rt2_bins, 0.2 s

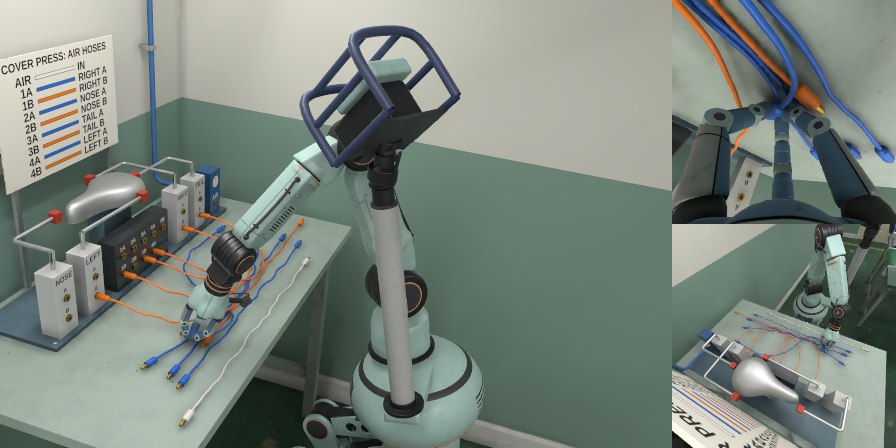R 387 236 19, 38 4 -93, -24 97 -5, 5, tips 0 -23 145, 4 1 148, -6 0 149. Base. Camera -206 1296 919, 23 -87 -44, -95 -30 10

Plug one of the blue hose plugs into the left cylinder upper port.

0 128 128 133 128 128 128 193 128 128 128 128 128 128 128 128 128 128 128 128
